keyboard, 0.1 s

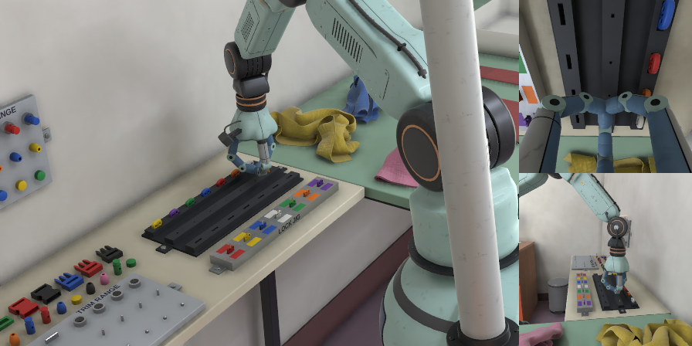R -64 820 1579, 0 100 1, -40 -1 92, 0, tips 0 -7 131, 6 4 132, -6 3 131. Base. Camera 855, -3 46 89, 100 7 0

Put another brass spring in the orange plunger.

> d12 r1 s9 middle 0 1 0
